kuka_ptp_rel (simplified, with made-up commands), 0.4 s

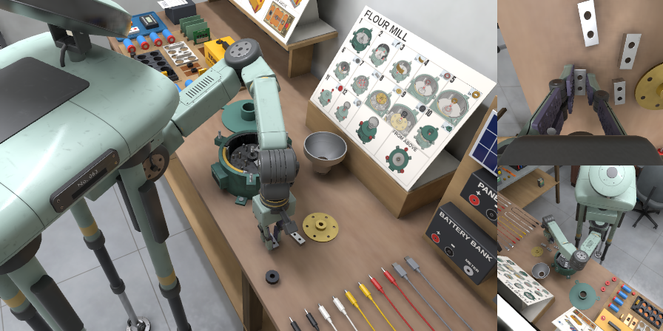R joints 11 108 80 132 70 85 -22, 285 -340 821, 0 0 -100, 85 -53 0, 16. Torso joints 553. Base. Camera -224 -598 1651, 59 38 -71, 53 -85 0

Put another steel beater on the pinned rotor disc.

PTP_REL {A1 -0.05, A2 0.25, A3 -0.58, A4 -0.18, A5 -0.56, A6 0.31, A7 0.09}
GRIP(0.0)
